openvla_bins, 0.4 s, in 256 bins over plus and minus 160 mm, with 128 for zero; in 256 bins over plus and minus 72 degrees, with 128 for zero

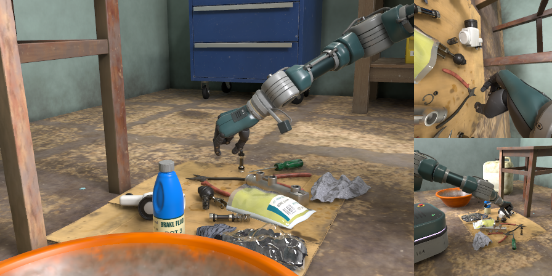R 53 34 1186, -15 69 71, -96 7 -28, 17, tips 15 24 124, 15 69 126, 6 43 74, -10 40 66, -22 39 59. Camera 424, -2 -97 -24

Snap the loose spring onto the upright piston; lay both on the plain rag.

108 141 76 129 132 129 39 128 128 128 128 128 128 128 128 128 128 128 127 128 128 128
